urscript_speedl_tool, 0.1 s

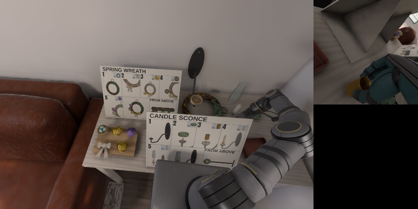R 434 722 378, 0 100 0, -97 0 -22, 23, tips 13 21 104, 17 57 105, 3 57 105. Base. Camera 777, 0 82 58, 100 0 0

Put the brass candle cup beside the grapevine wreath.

speedl(in_tool([0.000, 0.000, 0.000, 0.00, 0.00, 0.00]), a=5)
rq_move(229)
set_thumb([0.000, 0.000, 0.000])
set_index([0.000, 0.000, 0.000])
set_middle([0.000, 0.000, 0.000])
set_base([0.000, 0.000, 0.00])
